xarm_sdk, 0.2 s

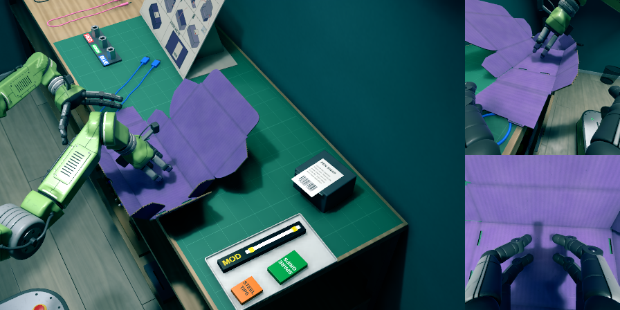R 579 17 828, 52 4 -86, 9 -100 0, 32, tips 19 -24 146, 18 24 146, -18 25 147, -18 -24 147. L 492 254 831, 29 -91 -29, -95 -31 0, 126, tips 18 101 127, 18 -102 129, -18 -102 129, -18 101 129. Base. Camera 205 -1008 2033, 35 58 -73, 86 -51 0
right.set_servo_cartesian([578.9, 16.7, 827.7, 179.9, -31.1, 5.0])
right.set_gripper_position(214)
right.move_thumb(19.0, -24.1, 146.3)
right.move_index(18.4, 23.7, 146.1)
right.move_middle(-18.4, 25.1, 147.0)
right.move_ring(-18.4, -23.8, 146.8)
left.set_servo_cartesian([492.5, 253.8, 831.4, 179.3, -73.0, -71.5])
left.set_gripper_position(850)
left.move_thumb(18.4, 100.7, 127.1)
left.move_index(18.4, -101.7, 129.0)
left.move_middle(-18.4, -101.5, 129.1)
left.move_ring(-18.4, 101.0, 129.5)
base.move(0.0, 0.0, 0.0)

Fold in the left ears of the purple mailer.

right.set_servo_cartesian([580.1, 16.7, 810.5, 180.6, -30.2, 0.1])
right.set_gripper_position(215)
right.move_index(18.4, 24.4, 146.4)
right.move_middle(-18.4, 17.0, 146.9)
right.move_ring(-18.4, -30.3, 149.3)
left.set_servo_cartesian([521.3, 242.4, 821.0, 180.1, -62.5, -76.8])
left.move_thumb(18.4, 100.9, 126.9)
left.move_index(18.4, -102.9, 128.3)
left.move_middle(-18.4, -102.6, 128.0)
left.move_ring(-18.4, 102.0, 128.6)
base.move(0.1, 0.0, 0.0)
